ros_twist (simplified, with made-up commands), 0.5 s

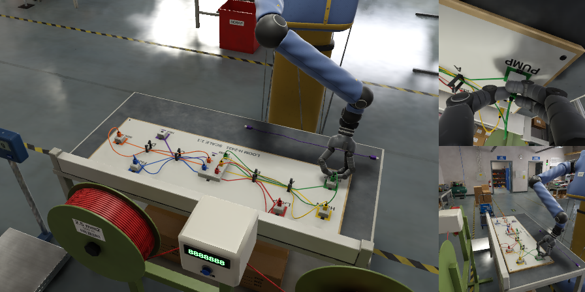R 787 106 60, 53 -18 -83, 5 98 -18, 0, tips 0 -14 161, 15 -2 156, -15 17 161. Base. Camera 1975 -196 1184, -76 -10 -64, -13 99 0

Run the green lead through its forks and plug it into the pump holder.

twist: {linear: {x: 0.001, y: -0.001, z: 0.002}, angular: {x: 0.00, y: -0.01, z: 0.00}}
gripper: {position: 0.000}
thumb: {thumb_x: 0.000, thumb_y: 0.002, thumb_z: -0.002}
index: {index_x: 0.000, index_y: 0.000, index_z: 0.000}
middle: {middle_x: 0.000, middle_y: 0.005, middle_z: 0.009}
cmd_vel: {linear: {x: 0.000, y: 0.000}, angular: {z: 0.000}}
